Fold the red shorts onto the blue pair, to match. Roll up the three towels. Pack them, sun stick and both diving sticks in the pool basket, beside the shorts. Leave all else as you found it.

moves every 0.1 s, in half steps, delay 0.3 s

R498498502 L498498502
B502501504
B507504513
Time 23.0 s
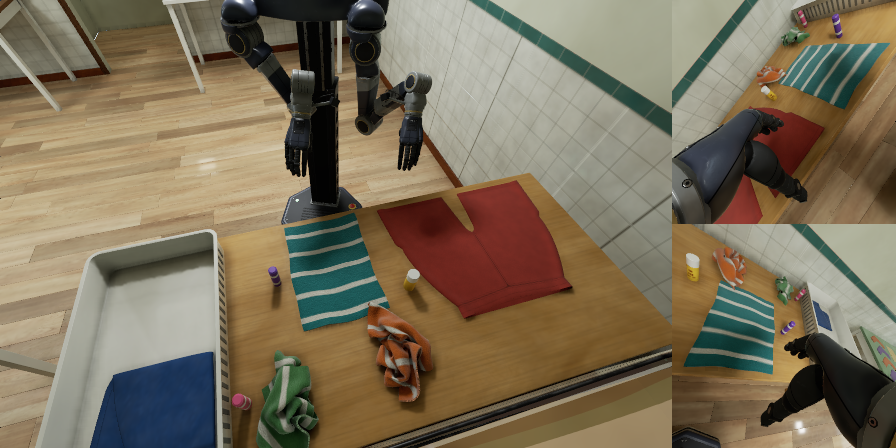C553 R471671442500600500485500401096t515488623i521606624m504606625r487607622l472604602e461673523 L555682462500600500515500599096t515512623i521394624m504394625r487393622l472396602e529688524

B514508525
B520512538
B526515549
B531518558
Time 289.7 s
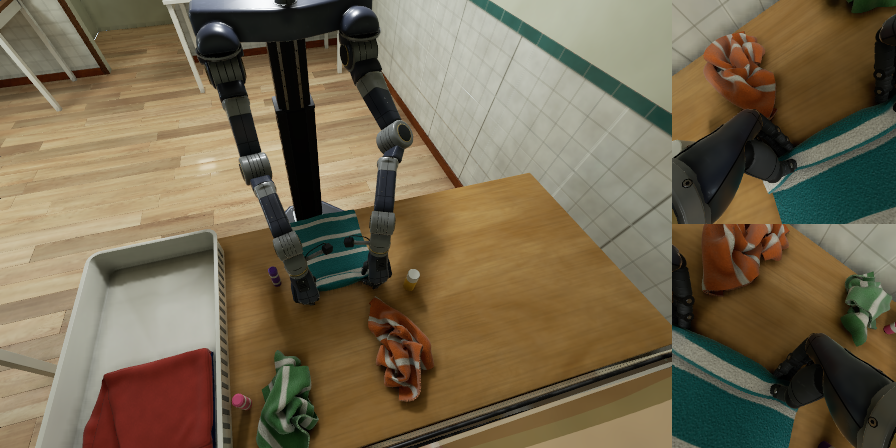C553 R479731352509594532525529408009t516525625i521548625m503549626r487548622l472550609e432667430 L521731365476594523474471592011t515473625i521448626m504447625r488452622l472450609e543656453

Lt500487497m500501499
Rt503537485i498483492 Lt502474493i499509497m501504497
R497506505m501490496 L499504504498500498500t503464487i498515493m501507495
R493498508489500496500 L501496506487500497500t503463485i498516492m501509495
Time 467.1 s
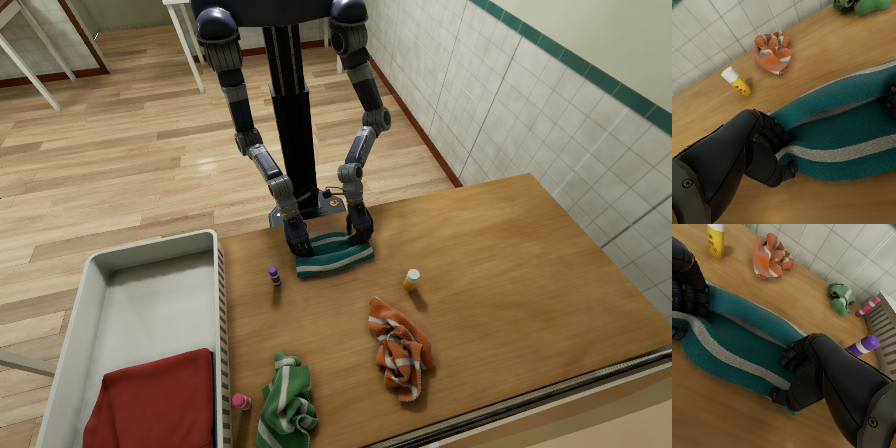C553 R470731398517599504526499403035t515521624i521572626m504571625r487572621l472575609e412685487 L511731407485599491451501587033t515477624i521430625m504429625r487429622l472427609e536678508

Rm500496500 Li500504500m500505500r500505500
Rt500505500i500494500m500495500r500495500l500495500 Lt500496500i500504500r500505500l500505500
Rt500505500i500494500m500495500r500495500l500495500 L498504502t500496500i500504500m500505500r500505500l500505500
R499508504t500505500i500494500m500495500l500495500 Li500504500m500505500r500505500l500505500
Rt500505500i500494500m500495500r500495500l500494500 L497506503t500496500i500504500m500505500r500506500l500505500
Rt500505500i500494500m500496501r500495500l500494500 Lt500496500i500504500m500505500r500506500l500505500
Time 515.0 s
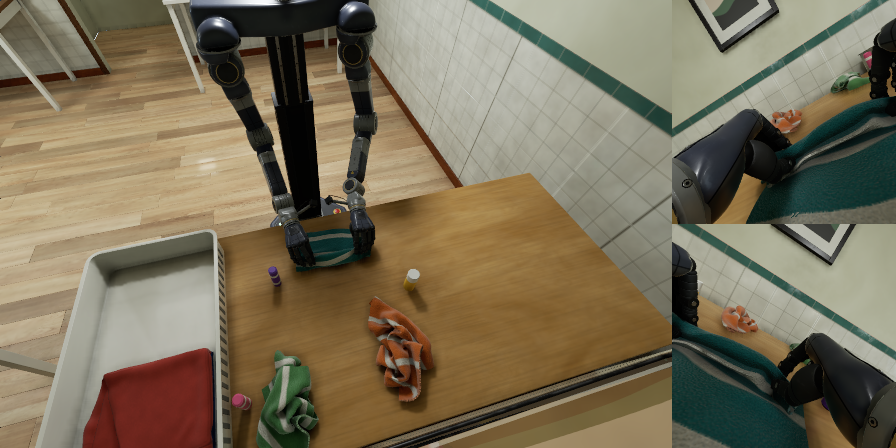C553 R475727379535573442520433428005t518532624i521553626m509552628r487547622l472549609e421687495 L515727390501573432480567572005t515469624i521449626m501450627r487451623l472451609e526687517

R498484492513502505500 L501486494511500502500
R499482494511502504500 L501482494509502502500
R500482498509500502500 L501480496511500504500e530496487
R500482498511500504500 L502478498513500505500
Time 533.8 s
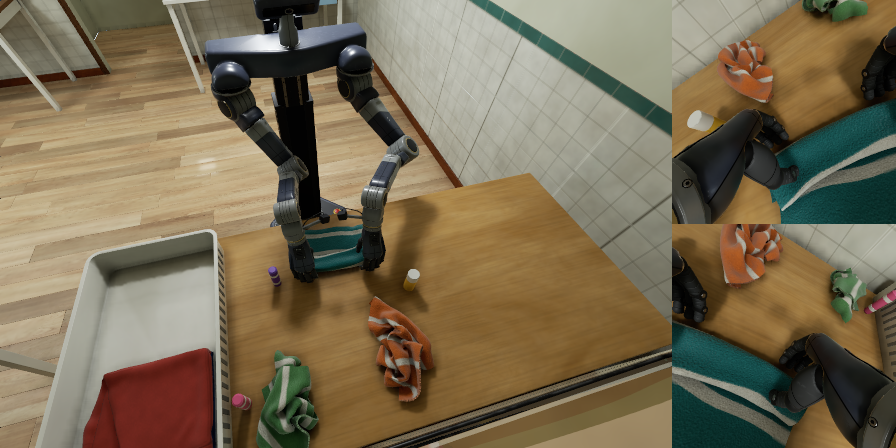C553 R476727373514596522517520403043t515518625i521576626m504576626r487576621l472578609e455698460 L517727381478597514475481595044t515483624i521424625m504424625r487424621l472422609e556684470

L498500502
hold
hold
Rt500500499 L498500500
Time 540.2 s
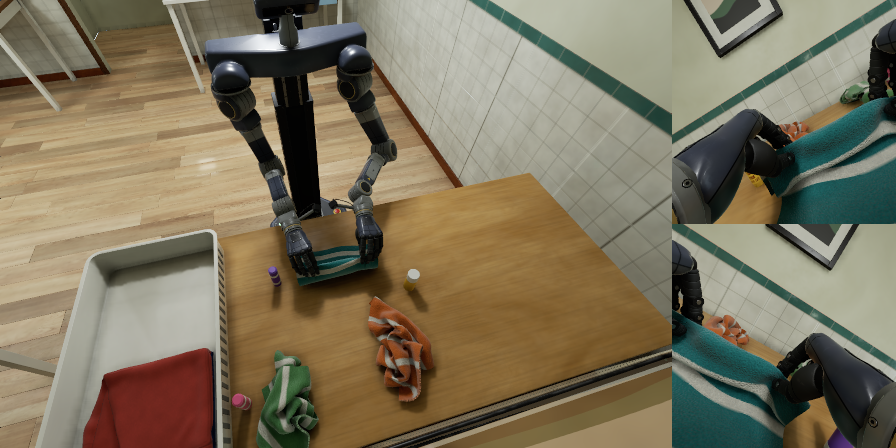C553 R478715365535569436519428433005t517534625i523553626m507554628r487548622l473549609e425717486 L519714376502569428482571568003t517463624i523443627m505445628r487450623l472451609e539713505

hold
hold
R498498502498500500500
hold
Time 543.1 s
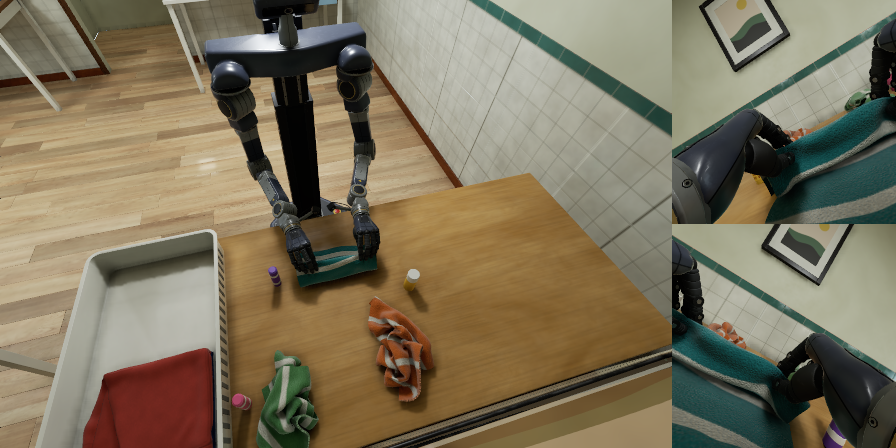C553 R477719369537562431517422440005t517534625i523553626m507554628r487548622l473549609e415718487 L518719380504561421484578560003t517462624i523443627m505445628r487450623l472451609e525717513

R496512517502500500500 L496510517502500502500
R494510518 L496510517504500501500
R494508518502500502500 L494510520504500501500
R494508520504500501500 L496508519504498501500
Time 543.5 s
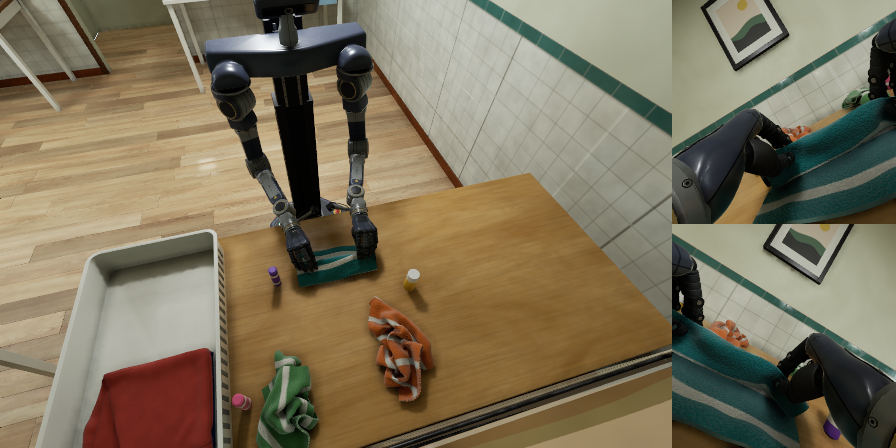C553 R476723372537562431517422439005t517534625i523553626m507554628r487548622l473549609e412718490 L517723384503562421483578560003t517462624i523443627m505445628r487450623l472451609e518718517

R494506520504500501500 L496506519504498501500
R496506519507500503500 L496506519506500501500
R496506519507502503500 L494504520507500503500
R494506520507500503500 L494504520507500503500
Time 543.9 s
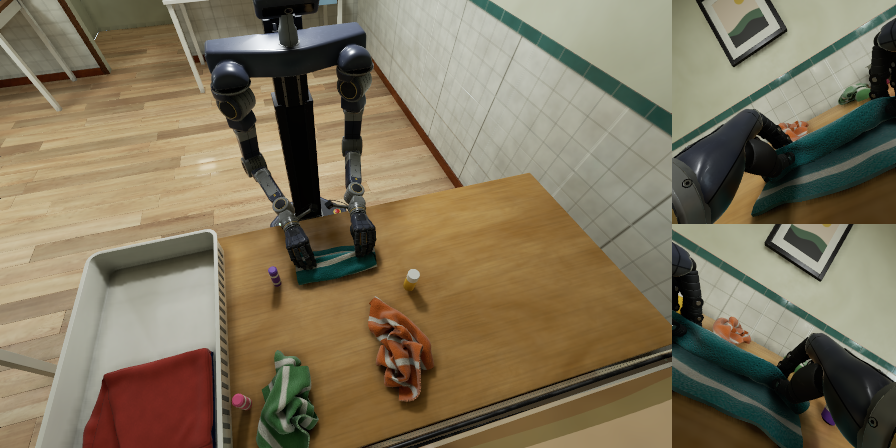C553 R475725376537564433518424437005t517534625i523553626m507554628r487548622l473549609e407718491 L516725387503564424482576563003t517462624i523443627m505445628r487450623l472451609e511718521

R495504515 L497504515
R497502507502500500500 L500502508502500500500
hold
L500500502
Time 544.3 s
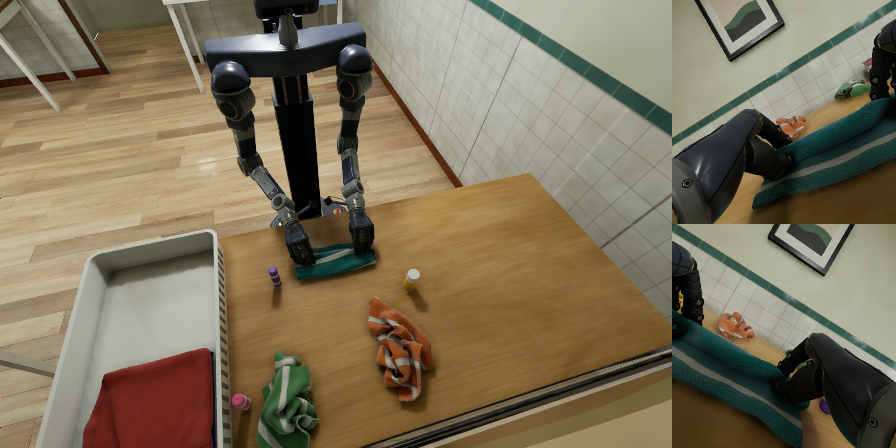C553 R474726380536568436519428434005t517533625i523553626m507554628r487548622l473549609e404717492 L514726391502568426481573566003t517463624i523443627m505445628r486450623l472451609e507717524

hold
hold
R499504504507500503500t502532487i496479491m498487493r500499500l499501501 L501504506509500502500t502470486i496522491m500513493r501502499
R499506506515502505500t500518493i498494497m497498496r499508501l498508502 L500508508517502504500t500484493i497510496m499503496r500493500l499493501
R499504506520502506500t499496499i499512500m498510498r499521501l498519502 L497504507520502506500t499507499i499491498m499489499r500479501l498479501
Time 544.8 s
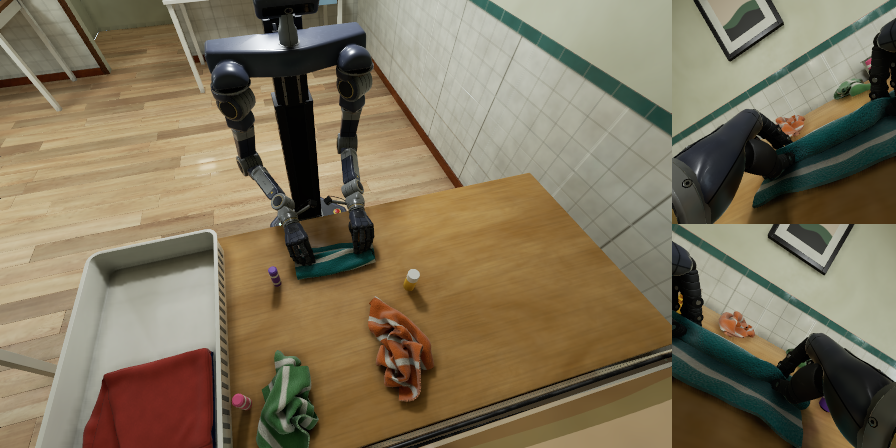C553 R474727380536568436519428433005t517533625i523553626m507554628r487548622l473549609e404717492 L514726391502568427481572567003t517463624i523444627m505445628r486450623l472451609e507717524

R497502507522500506500t499484500i500523500m500517499r500523500l500526500 L499502506522500506500t499519500i500482499m499481498r500479500l500473500
R498498509522500506500t499483500i499523498m501521499r501516499l501517499 L499498506522500506500t499520501i499483499m500483499r502485498
R500496508522500506500i499516498m501515499r501509498l502507499 L497494507522500506500t499515500i500487499m500486498r501492498
R500498508522500507500t499490499i499505499m500507499r501505499l501505499 L496496509522500506500t500509500i500495499m500495499r501495499l501497499
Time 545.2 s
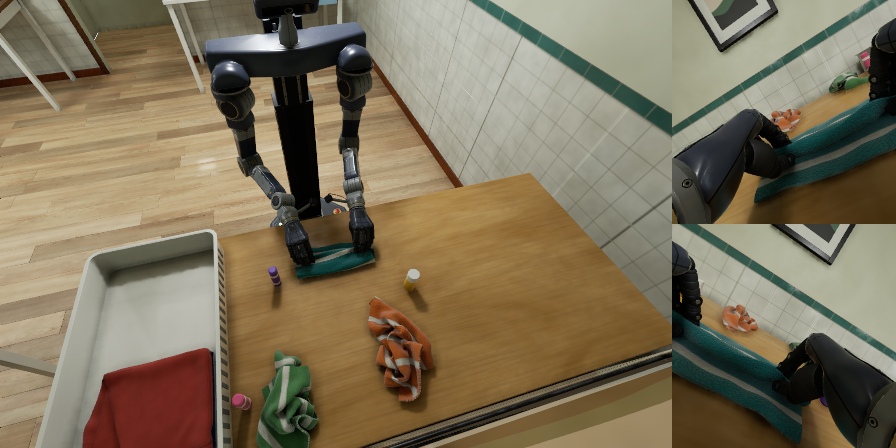C553 R474728381533576445520437425013t516531624i522558627m504560626r486562623l470562611e406718491 L514728393499577436479563575013t516467624i521439626m504438627r486436624l470437611e511718522

R497498507522500507500t499492499m500501500 L498498509522500506500t500507500i500499500m500499500r500497500
R497496507520500506500t499493499i500499500m500499500 L497496507520500506500t500506500
R497496507517500504500t500495500m500499500 L497496507517500504500m500501500
R497496507515500503500t500499501r500498500l500498500 L497496507515500503500m500501500
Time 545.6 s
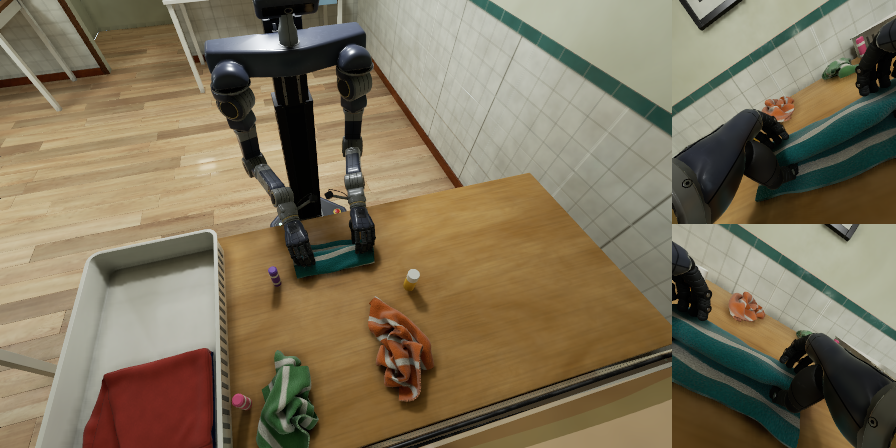C553 R473728383529586458523452416044t515518624i521577625m504577625r488576622l472577610e413718490 L514728395496586449477548584044t515482624i521423625m504422625r488424622l472422609e515718517

R498496509513500503500t501507501i500498500m500499500r500496500l500496500 L497496507513500503500
R498494509513500503500t501513500i500496500m500498500l500496500 L497496507513500503500t500496500i500502500r500506500l500505500
R499492506513500503500t501514498i500495499m500497499 L499494506515500505500t500491500i500505500m500502500e529494473
R500484502518500506500t499497500i500501500m499500500r500503500l500504500 L500482502518500506500t501489499i500505499l500504500
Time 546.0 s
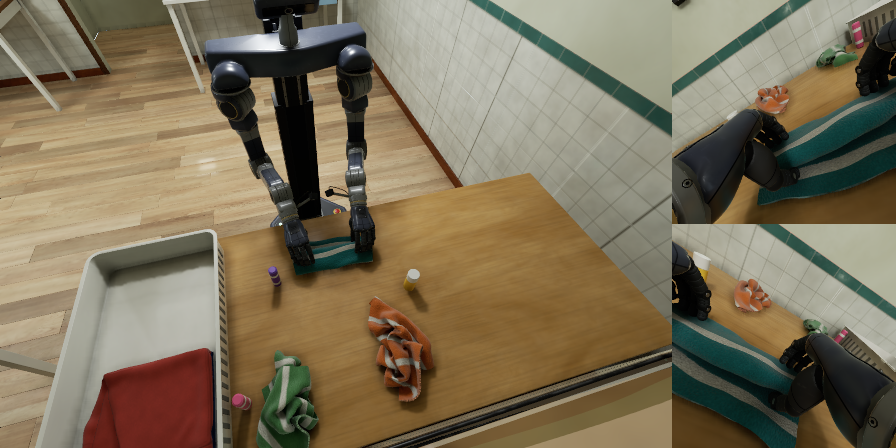C553 R473728385526592470524464410047t515514624i521577625m504577625r488575622l472577609e418718488 L513728396493592461476536590047t515486624i521424626m504424625r488424622l472422609e519718513

R501474496524500507500m500501500l500504500 L503472497524500505500t500500501i500498500m500499500r500495500l500496500
R502468489528500508500t499492501e596472452 L502468491528500506500t500504501m500499500
R503468485530500508500 L505470485530500508500m500499500
R507474478530500508500 L507474476531500510500
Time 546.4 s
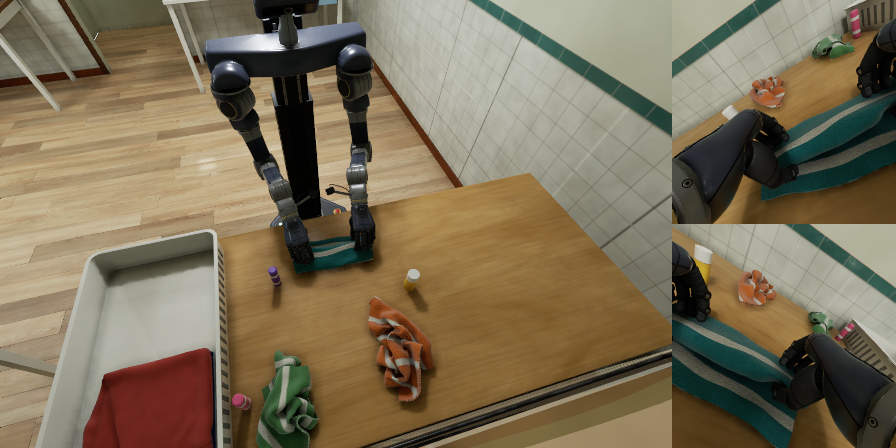C553 R473725386522596482526477406037t515523624i521574625m504575625r488574622l472577609e429716483 L513725397489596473474523594035t516477624i521429625m504425625r488429622l472427609e527716503

R508480470531500510500 L507478468530500508500
R508488461528500508500 L508486461528500508500
R508492461524500507500 L508492461524500507500
R505496476513500503500 L506496478513500503500
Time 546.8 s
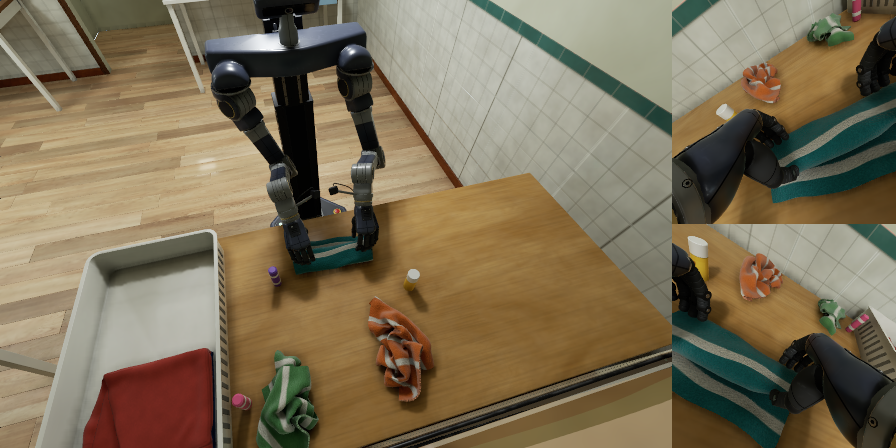C553 R474719383517598505526501404043t515518624i521575625m504576625r488576622l472578609e448706469 L514720394483598496473499596043t515482625i521424626m504424625r488423622l472422609e537707484

R501496494502500502500 L501498496
R499498504
hold
L498498500500500500500
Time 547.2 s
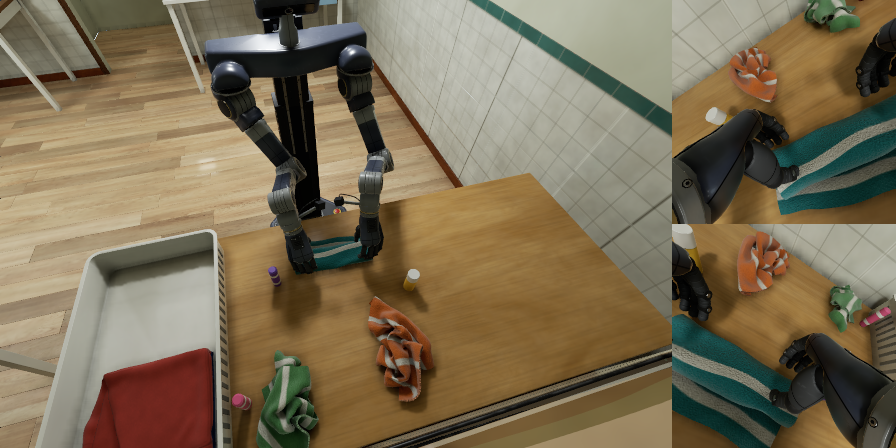C553 R475718376513597520526516405043t515518624i521575625m504576625r488576622l472578609e453699459 L516718387479597511474484595043t515482625i521424626m504424625r488423622l472422609e539700475

hold
R500496502 L500496500498502500500
R510472506493506497500 L503474497491506498500
R521450510485510495500 L508450492485510497500
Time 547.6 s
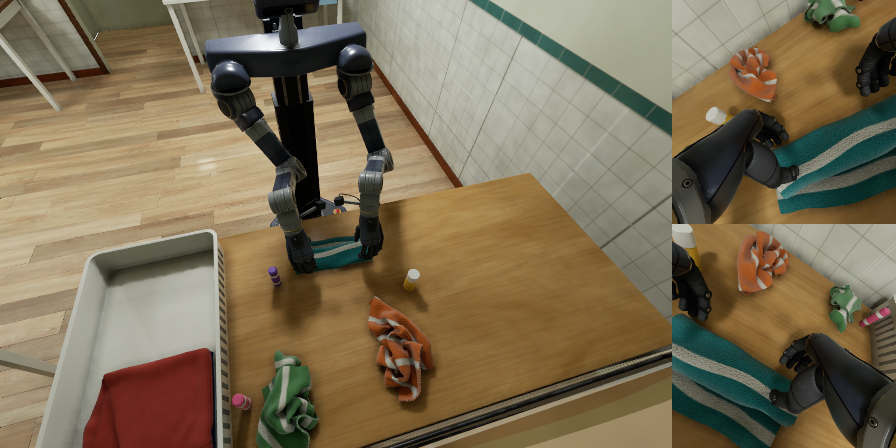C553 R475718377512597519526516405043t515518624i521575625m504576625r488576622l472578609e453699460 L516718388479597511474484595043t515482625i521424626m504424625r488423622l472422609e539700474

R525446511481512496500 L514444487483512496500
R527452511483514496500 L515452484483512496500
R528462506485516497500 L519462482481514496500
R529470504485518499500 L524470478481518496500
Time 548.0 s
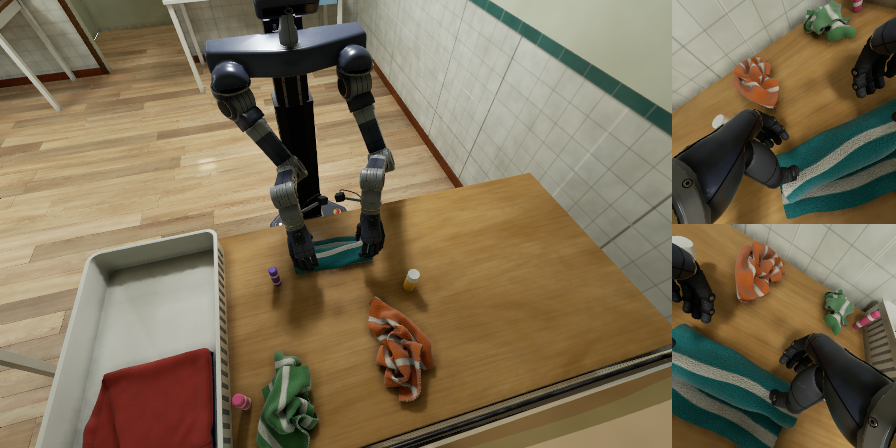C553 R479711377515598511522508403043t515518624i521575625m504576625r488576622l472578609e455699463 L517711386481598504479492597043t515482625i521424626m504424625r488423622l472422609e541699474

R531472501485520499500 L529472475483520496500
R533474499487522499500e519490514 L533474472483522496500e524486499
R534478497488522501500e521488512 L538480469481522496500e525486501
R534484495488522501500e516488509 L544484466481520496500
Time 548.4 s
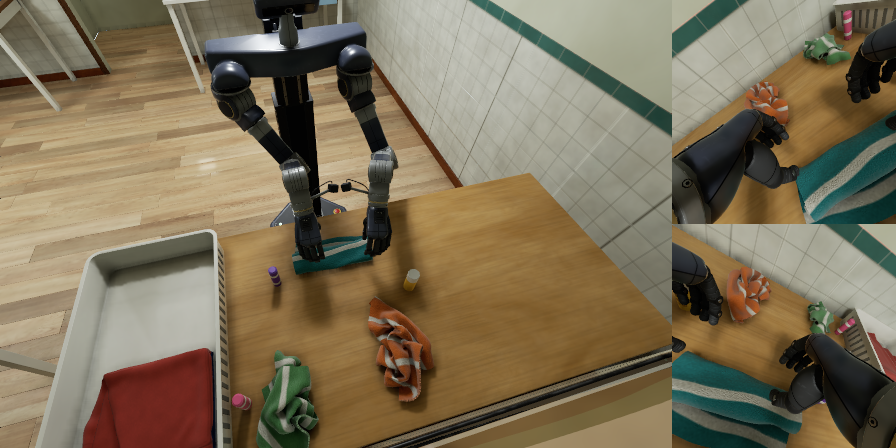C553 R485703378517598497508496400043t515518624i521575625m504576625r488576622l472578609e457699467 L522703380484598493491506599043t515482625i521424626m504424625r488423622l472422609e544697474

R533488493488522501500 L547486463483520496500
R533492491490520500500 L546490466483520496500
R519496494494512499500 L528496480487512497500
L509498494
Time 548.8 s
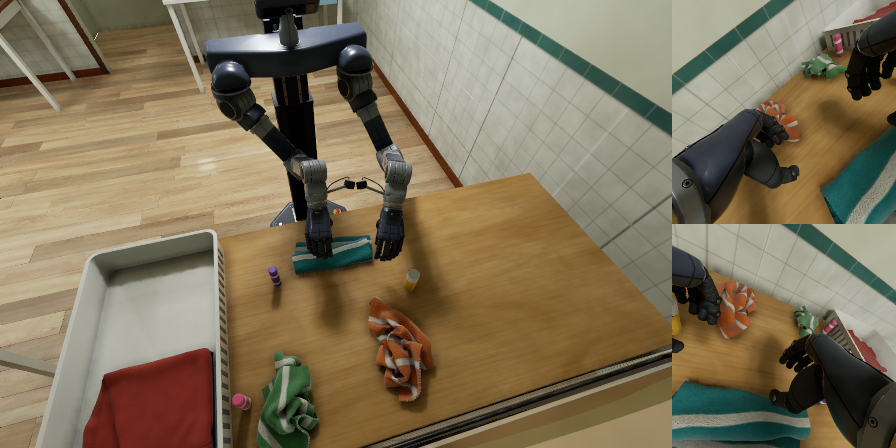C553 R493699376516598485491487401043t515518624i521575625m504576625r488576622l472578609e461697469 L532699372485597482508520598043t515482625i521424626m504424625r488423622l472422609e549694473

L496498501500500500500
L495498503
hold
hold
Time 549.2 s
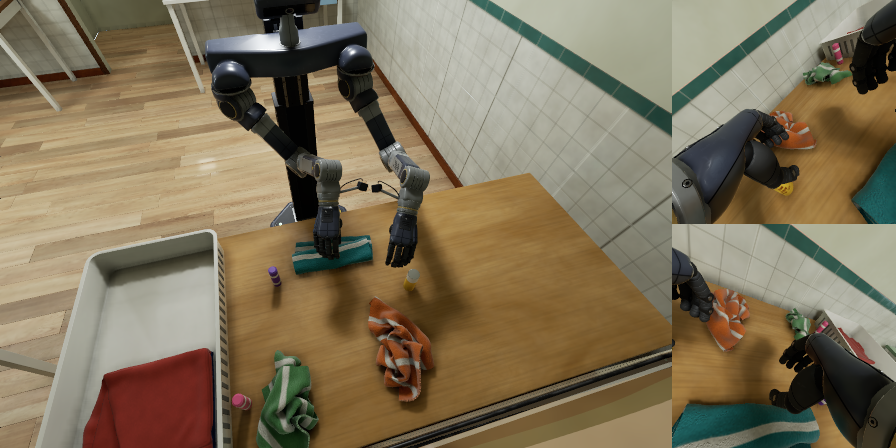C553 R497698374514597480484483403043t515518624i521575625m504576625r488576622l472578609e462696469 L537698368485596476516526595043t515482625i521424626m504424625r488423622l472422609e550693473

hold
hold
L494498501
hold
hold
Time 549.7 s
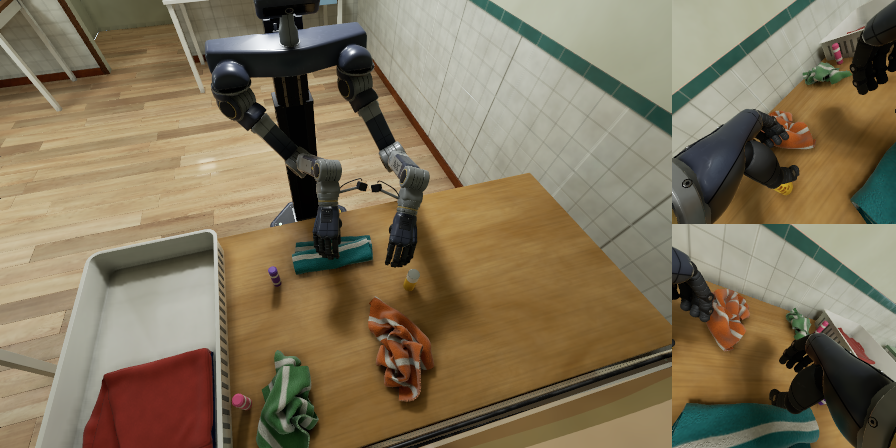C553 R497698375514597480484483403043t515518624i521575625m504576625r488576622l472578609e462696469 L537699368485596477516526595043t515482625i521424626m504424625r488423622l472422609e550693473

L498500502
hold
R498494502 L498494502
R498480502e502480498 L498480500e502480498
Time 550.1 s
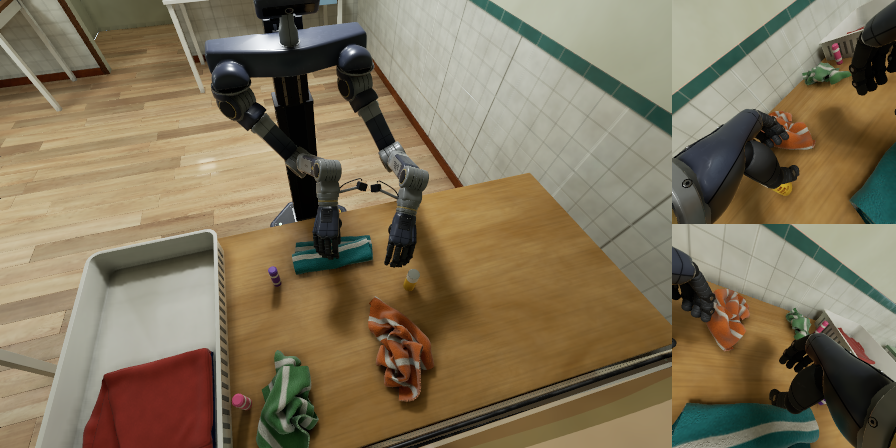C553 R497698375514597481484483403043t515518624i521575625m504576625r488576622l472578609e462696469 L537699368485596477516526595043t515482625i521424626m504424625r488423622l472422609e550693473

R498466500e500464500 L498464500e502462498
R496460501e500458500 L497458503e500458500
R497466503e500466498 L497466503e498466498
R497480503e500480498 L498480502e500478498
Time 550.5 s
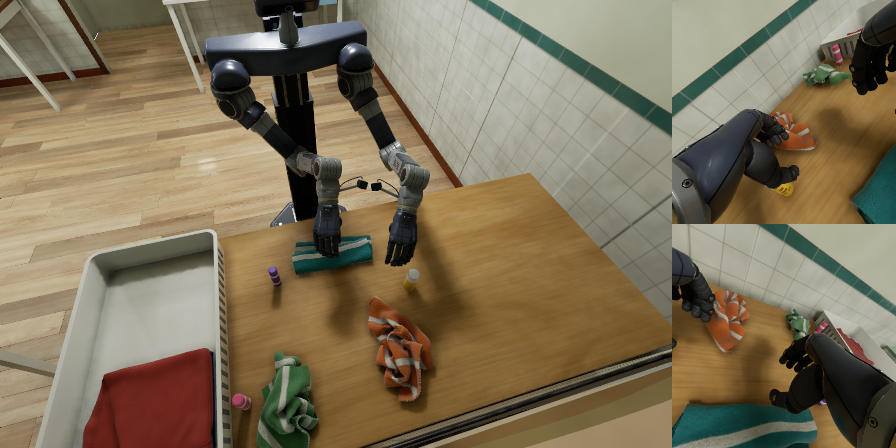C553 R497694374515597480484483403043t515518624i521575625m504576625r488576622l472578609e462692469 L537694368485596477516526595043t515482625i521424626m504424625r488423622l472422609e550689473

R498494500
L498498500
hold
hold
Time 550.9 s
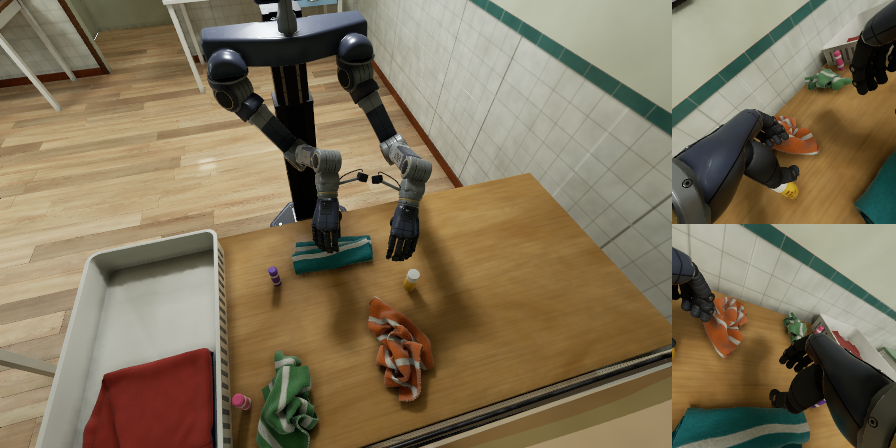C553 R497690375514597481484483403043t515518624i521575625m504576625r488576622l472578609e462687469 L537690368485596477516526595043t515482625i521424626m504424625r488423622l472422609e550684473

hold
B501502499
B502508495
B504517490
B507525485
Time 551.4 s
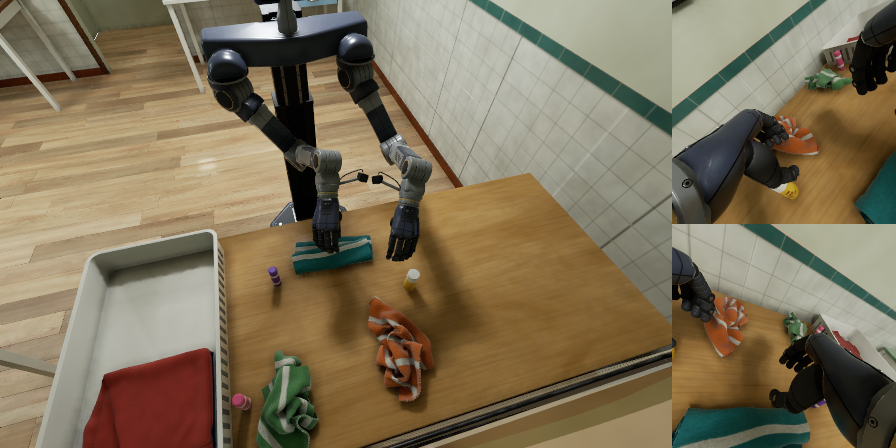C553 R497690375515597480484483403043t515518624i521575625m504576625r488576622l472578609e462687469 L537690368485596477516526595043t515482625i521424626m504424625r488423622l472422609e550684473

B510532481
B512539477
B513545473
B515550470
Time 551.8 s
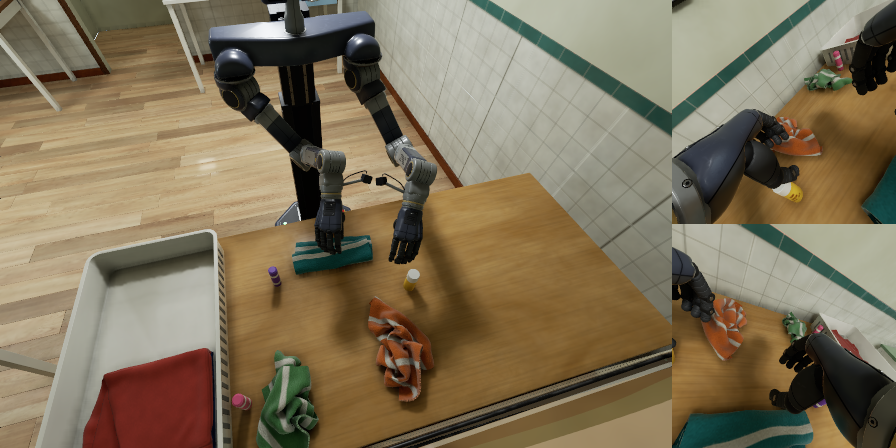C553 R501690373514597480480483404043t515518624i521575625m504576625r488576622l472578609e471687469 L541690365484596477520526595043t515482625i521424626m504424625r488423622l472422609e559684469

B517555467
B518558465
B519561464
B520562463
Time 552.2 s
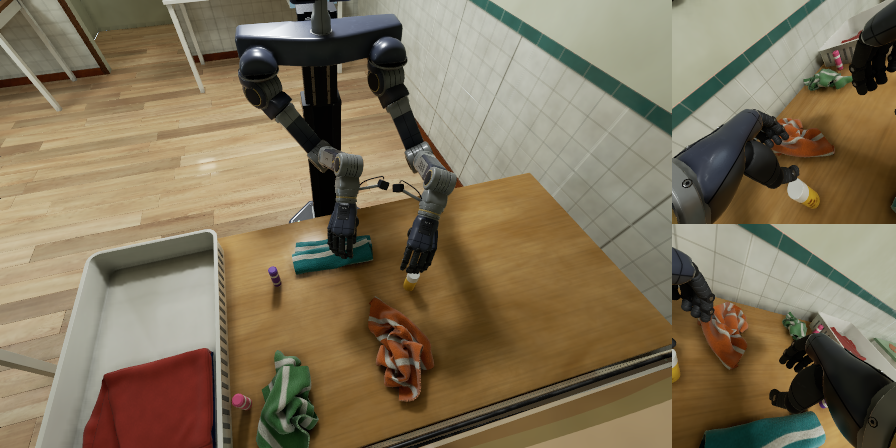C553 R510690368512597479471483406043t515518624i521575625m504576625r488576622l472578609e489687467 L549690357482596479529526592043t515482625i521424626m504424625r488423622l472422609e577684459

B520562462
B519562462
B518560464
B518557466
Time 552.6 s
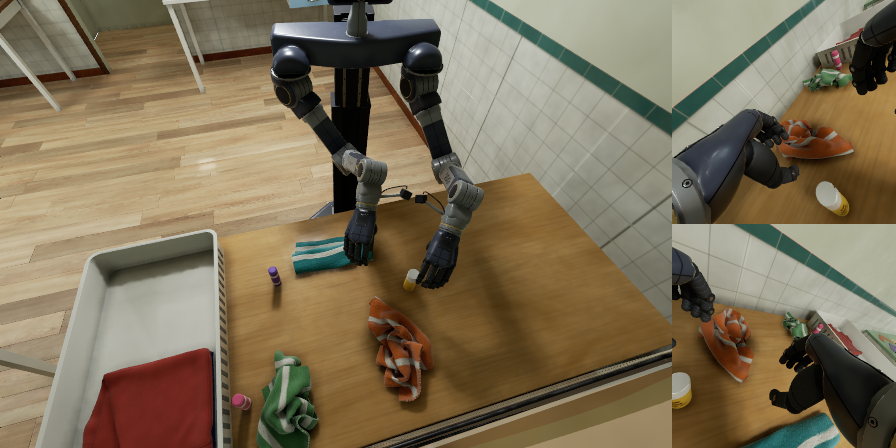C553 R522690361509597478460483410043t515518624i521575625m504576625r488576622l472578609e511687462 L559690345480596481539526588043t515482625i521424626m504424625r488423622l472422609e597684443

B517554468
B515549470
B513543474
B511537478
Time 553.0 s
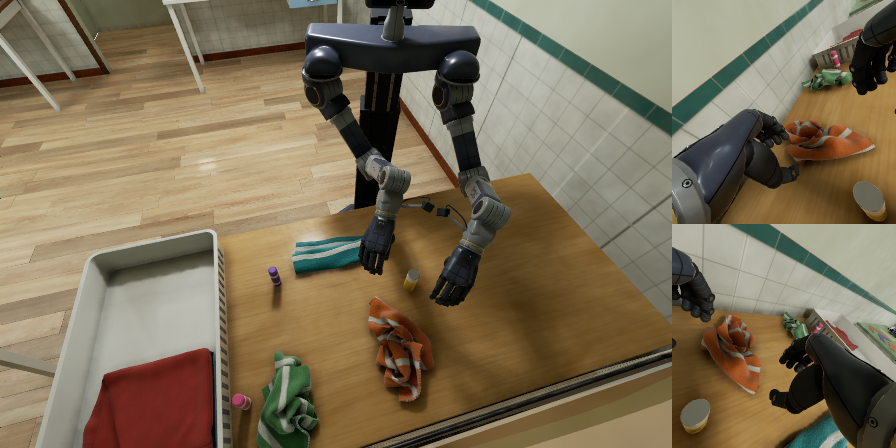C553 R531690354507597477451483415043t515518624i521575625m504576625r488576622l472578609e532687455 L567690334478596483548526584043t515482625i521424626m504424625r488423622l472422609e615684427

B509530482
B506522486
B504514491
B502507496
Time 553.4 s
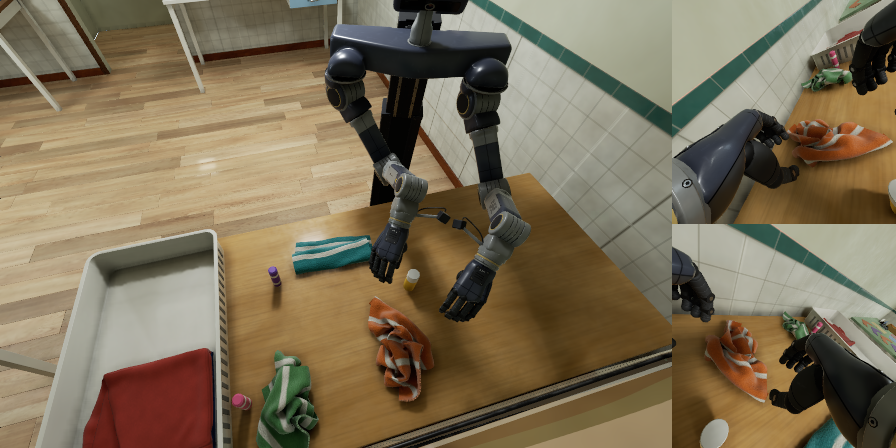C553 R537690348505597476445483418043t515518624i521575625m504576625r488576622l472578609e544687449 L571690326477596485554526580043t515482625i521424626m504424625r488423622l472422609e626684416

hold
hold
hold
hold
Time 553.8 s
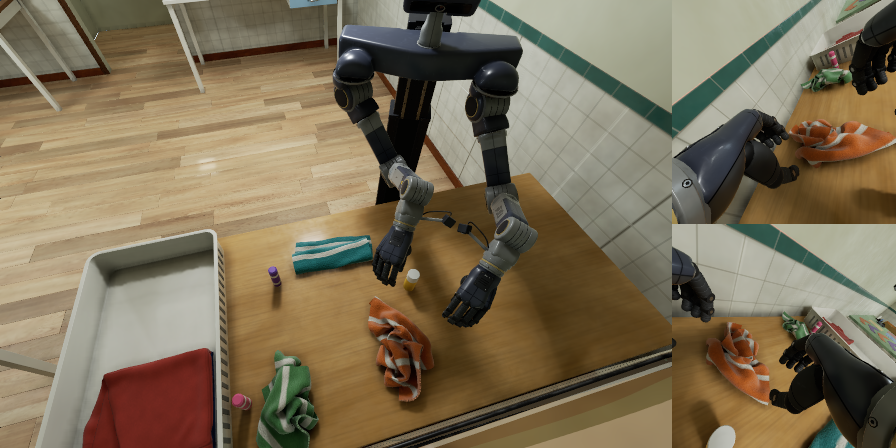C553 R538690347505597476443483419043t515518624i521575625m504576625r488576622l472578609e547687448 L571690324477596485556526579043t515482625i521424626m504424625r488423622l472422609e628684413

R496524493502500500500 L489526494500504500500
R491548486504502499500 L477550489502506498500
R486556485505504497500 L471556488501506496500
R487552486505502497500 L473552489499508496500
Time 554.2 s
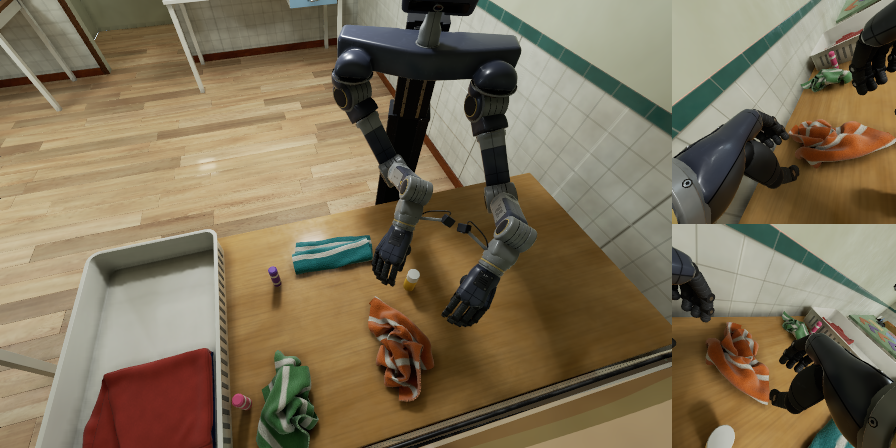C553 R538692347505597477443483419043t515518624i521575625m504576625r488576622l472578609e547687448 L570692324476596486557526578043t515482625i521424626m504424625r488423622l472422609e628684413

R490548490503502497500 L477548491500508498500
R494546491504502499500 L480542492500506498500
R494544491504502499500 L482536492500506498500
R494542491503504497500 L482534492500506498500
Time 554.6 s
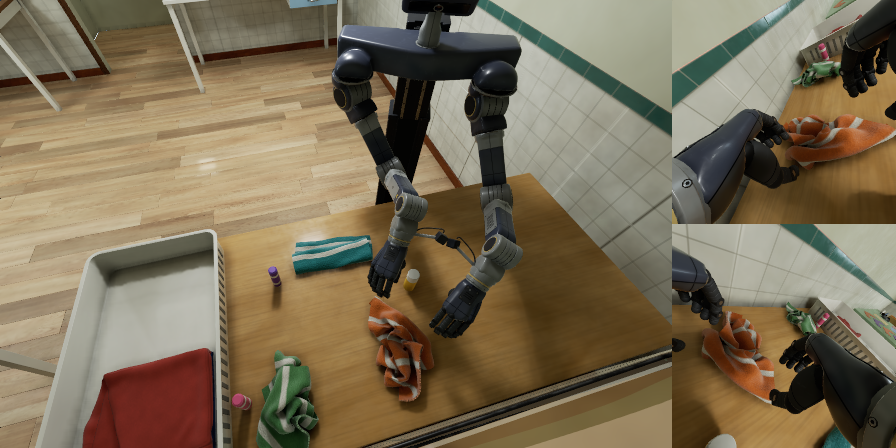C553 R535704343506598481441488420043t515518624i521575625m504576625r488576622l472578609e544689447 L565704321478597488562523575043t515482625i521424626m504424625r488423622l472422609e624685413

R494542493505504497500 L484530491500506498500
R495540495504502499500 L484528493500506498500
R497536497504502499500 L487526495500504498500
R498532498504504499500 L489524498500504498500
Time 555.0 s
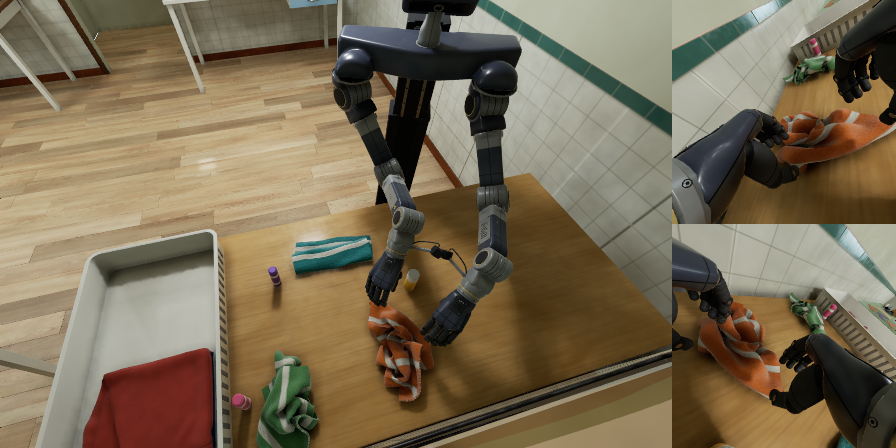C553 R535714341507599484439492421043t515518624i521575625m504576625r488576622l472578609e543689446 L561713318479597489566522572043t515482625i521424626m504424625r488423622l472422609e621683411

R498528500 L496522499500504498500
R498526502 L498524500
R498524502 L498522502
R500522502500500498500 L499522504
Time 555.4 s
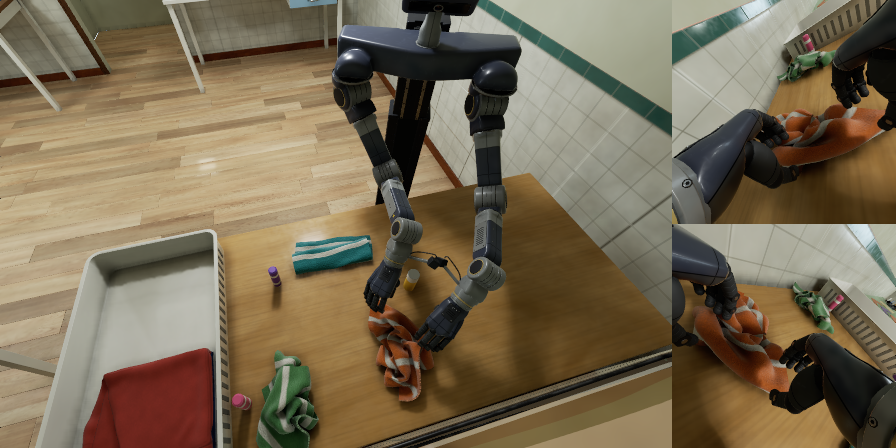C553 R534722340507599487438494422043t515518624i521575625m504576625r488576622l472578609e541689445 L559719317480598490568521570043t515482625i521424626m504424625r488423622l472422609e618682410

R500522502 L499520504
R498520502 L500520502
R498516502 L500518502
R498512502 L499518504
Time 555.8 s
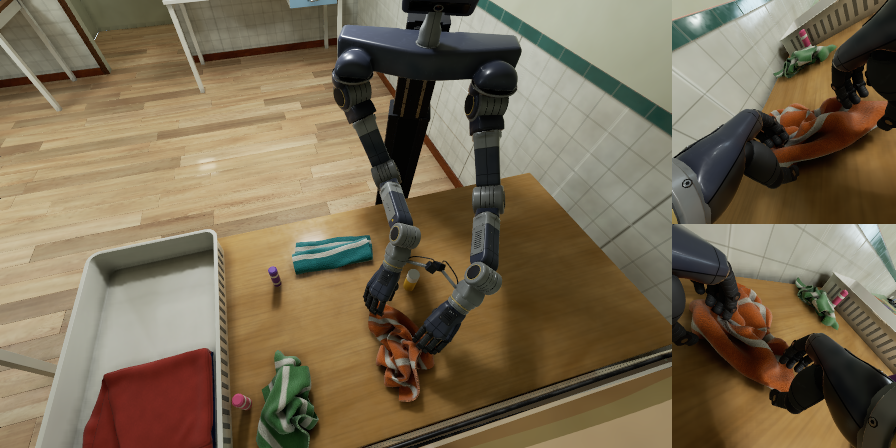C553 R534727340508599487438495422043t515518624i521575625m504576625r488576622l472578609e540690446 L559724317480598490569521570043t515482625i521424626m504424625r488423622l472422609e617683410

R498506502
L498502502
hold
hold
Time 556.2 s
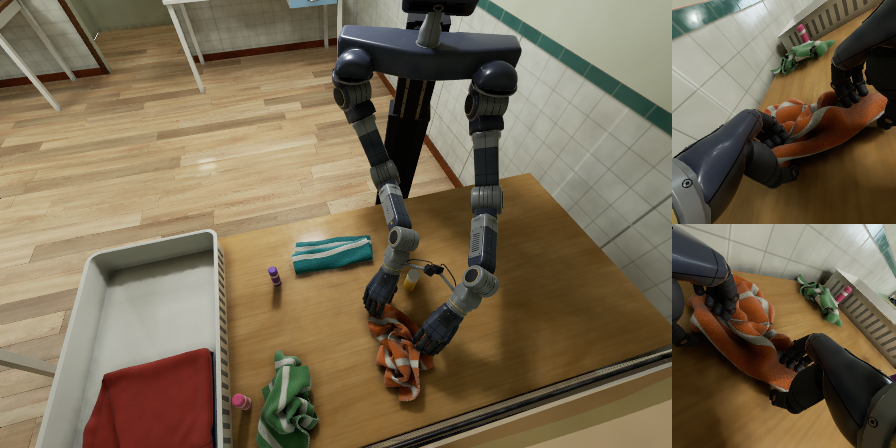C553 R534730340508599487438495422043t515518624i521575625m504576625r488576622l472578609e540691446 L559728317480598490569521570043t515482625i521424626m504424625r488423622l472422609e617684411

hold
Lr499501499
hold
R498496502
hold
Lr501499501
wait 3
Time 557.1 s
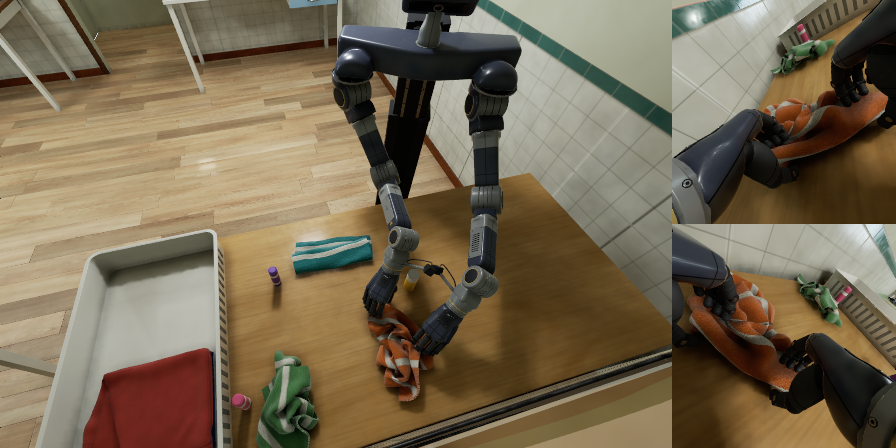C553 R534730340508599487438495422043t515518624i521575625m504576625r488576622l472578609e540691446 L559728317480598490569521570043t515483625i521424626m504424625r488423622l472422609e617684411

R498500502 Lm500499500
R498502502
R500504502
R500506502 Lr499501499
hold
Lm500501500
Rr499501500
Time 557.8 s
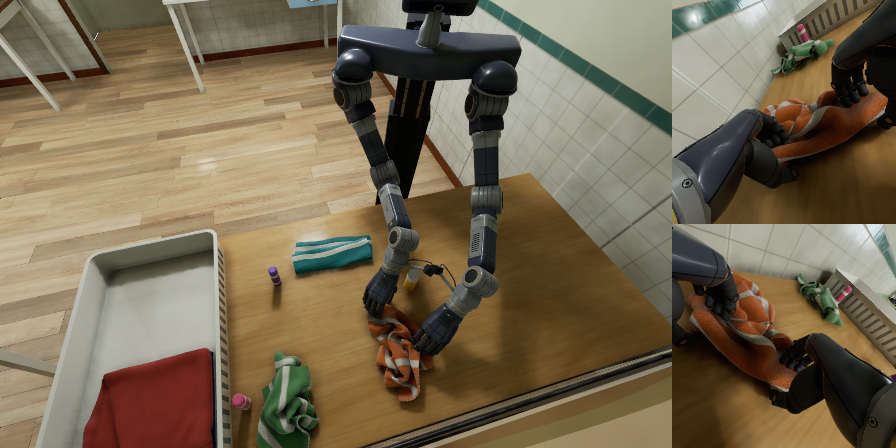C553 R534731340508599487438495422043t515518624i521575625m504576625r488576622l472578609e539691446 L559728317480598490569521570044t515483625i521424626m504424625r488423622l472422609e617684411

Lr501499501
R498502502m499501501
Rt500505500i500496500m500496500r500495500l500496500 Lt500494500i500506500m500505500r500505500l500506500
R498504502
Rm500495500r500495500l500496500 L498498502500500498500t500494500i500506500m500505500r500505500l500505500
Rt500504500i500496500m500496500r500495500l500495500 L498498502502500498500t500494500i500506500m500505500r500505500l500505500
Rm500496500r500495500l500495500 L498500502503500497500t500495500i500506500m500505500r500505500l500505500
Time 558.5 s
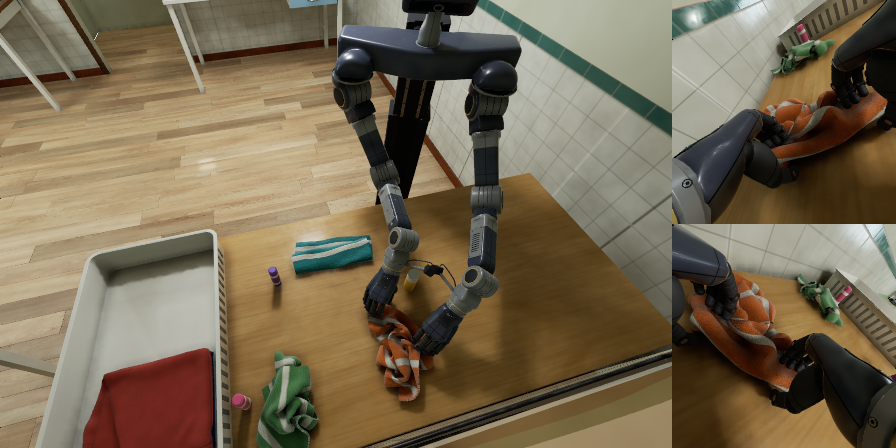C553 R534731340508599487438494422039t515520624i521574625m504574625r487574622l472576609e539691446 L559728317480598490569521570038t515480625i521427626m504427625r487426622l472425609e616684411

Rt500504500i500496500m500496500r500495500l500495500 L498502502505500495500t500494500i500506500m500505500r500505500l500505500
Rt500504500i500496500m500496500r500495500l500495500 L498502500507500492500t500494500i500506500m500505500r500505500l500505500
Rt500504500m500496500r500495500l500495500 L498504500507500492500t500494499i500506499m500505500r500505500l500505500
Rt500504500i500496500m500496500r500495500l500494500 L498504502507500494500t500494499i500506499m500505500r500505500l500505500
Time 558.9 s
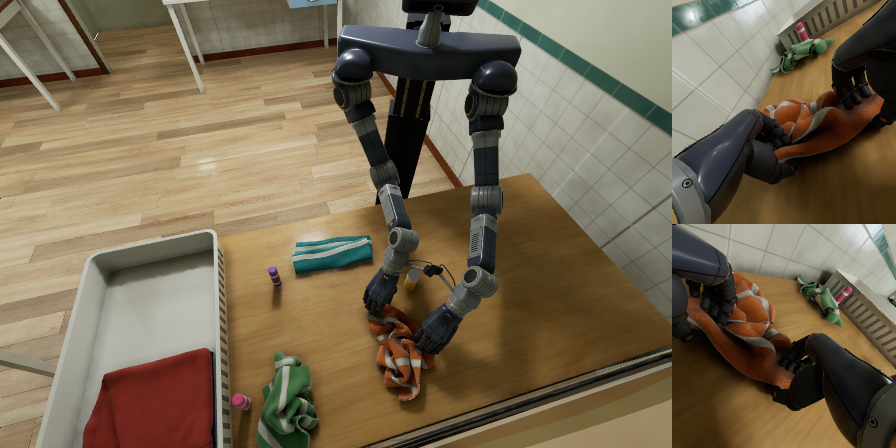C553 R534731340507599486438494422030t515524624i521569625m504569625r487568622l472570609e539691446 L559728317482598492569518570024t515473625i521435626m504433625r487432622l472432609e616682410

Rt500504500i500496500r500495500l500494500 L498504502505500495500t500495500i500506500m500505500r500505500l500505500
Rt500505500i500496500m500496501r500495500l500494500 L498504502503500495500m500505500r500505500l500505500
Rt500505500i500495500r500495500l500494500 L500504502503500497500t499496500i500505500m500505500r500505500l500505500
Rt500505500i500495500m500496500r500495500l500494500 Lt499494500i500506500m500505500r500505500l501505500
